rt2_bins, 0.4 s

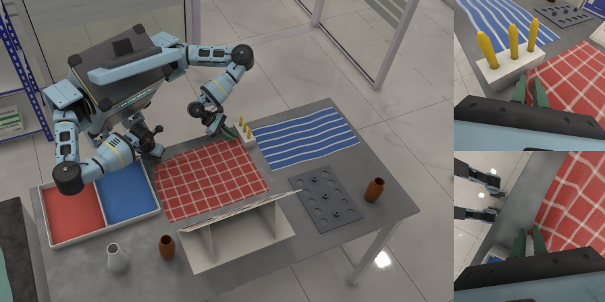R 364 -60 878, 2 25 -97, 89 43 12, 15. L 485 271 877, 74 40 -55, 44 -90 -7, 15. Base. Camera 1337 -640 2361, -43 44 -79, 68 73 4

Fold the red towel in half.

0 102 123 132 119 149 127 169 118 129 130 128 128 128 221 128 128 128
